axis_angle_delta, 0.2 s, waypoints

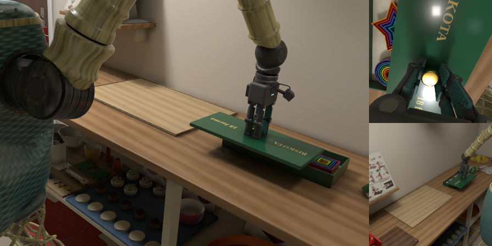R 508 -572 108, 0 1 -100, -98 21 1, 29. Base. Camera -545 -835 533, 84 40 -37, 46 -88 9

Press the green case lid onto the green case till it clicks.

position: 4.1 -3.5 0.0; rotation: -0.33 -0.40 -0.85 1.0; gripper: 1.9
base: 0.0 0.0 0.0
